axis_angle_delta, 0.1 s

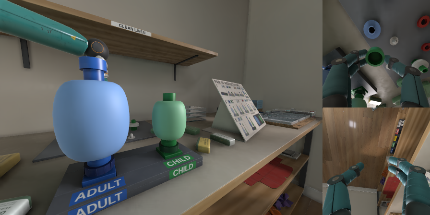R 431 -337 127, 0 0 -100, 55 84 0, 56, tips 0 -37 146, 12 36 147, -12 36 147. L 491 331 98, 0 0 -100, 98 19 0, 35, tips 0 25 144, 12 -27 146, -12 -26 146. Base. Camera 181 24 184, 96 26 -11, 26 -97 0

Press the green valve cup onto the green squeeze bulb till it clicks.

right position: 0.0 0.0 0.0; gripper: 5.6; thumb: 0.0 0.0 0.0; index: 0.0 0.0 0.0; middle: 0.0 0.0 0.0
left position: -2.9 -1.0 4.3; rotation: -0.04 0.13 -0.99 3.6; gripper: 1.9; thumb: 0.0 -2.9 -1.2; index: 0.0 2.5 -0.8; middle: 0.0 2.3 -0.8
base: 0.0 0.0 0.0
